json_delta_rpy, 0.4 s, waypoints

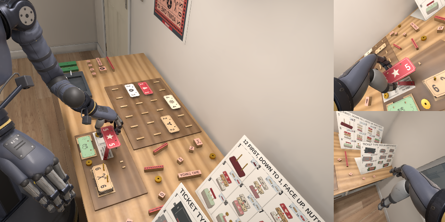R 572 -214 407, 0 0 -100, 100 0 0, 96, tips 15 -12 123, 21 106 124, 4 106 125, -13 107 122, -28 104 102. L 439 207 125, 2 3 -100, -67 -74 -3, 48, tips 15 -14 125, 24 -76 125, 7 -76 125, -10 -43 56, -22 -42 51. Base. Camera 880 -425 882, -24 73 -64, 92 39 10

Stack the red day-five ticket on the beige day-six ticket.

{"right": {"position": {"x": 0.0, "y": -0.1, "z": -0.1}, "rotation": {"roll": 0.1, "pitch": 0.0, "yaw": 0.0}}, "left": {"position": {"x": 38.0, "y": -122.2, "z": -13.0}, "rotation": {"roll": -0.5, "pitch": 0.0, "yaw": 0.0}, "grip": 0.35, "thumb": {"thumb_x": 0.8, "thumb_y": -12.5, "thumb_z": -1.1}, "index": {"index_x": 0.0, "index_y": 5.5, "index_z": -0.4}, "middle": {"middle_x": -0.2, "middle_y": 5.1, "middle_z": -1.2}, "ring": {"ring_x": -0.1, "ring_y": -0.3, "ring_z": -0.2}, "little": {"little_x": 0.4, "little_y": 0.0, "little_z": 0.0}}, "base": {"forward": 0.0, "left": 0.1, "turn_left": 0.0}}
